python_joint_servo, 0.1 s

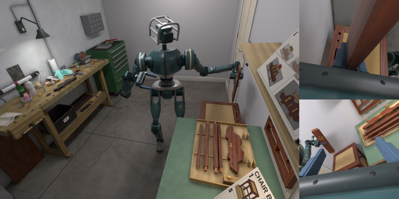R joints 31 28 -4 125 -83 79 -1, 396 -85 1158, 16 96 -23, 89 -24 -39, 110. L joints -41 26 92 84 -87 100 -79, 75 640 920, 75 -16 -65, -22 -97 -2, 14. Torso joints 414. Base. Camera 1489 57 1713, -83 -14 -54, -10 99 -10
right.servo_j([0.533, 0.487, -0.066, 2.180, -1.451, 1.379, -0.013])
right.gripper.move(0.110)
left.servo_j([-0.724, 0.455, 1.599, 1.464, -1.511, 1.743, -1.383])
left.gripper.move(0.014)
torso.move(0.414)
base.move(0.000, 0.000, 0.000)

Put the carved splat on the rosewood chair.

right.servo_j([0.532, 0.487, -0.065, 2.179, -1.450, 1.380, -0.014])
left.servo_j([-0.655, 0.411, 1.527, 1.450, -1.423, 1.679, -1.411])
left.gripper.move(0.000)
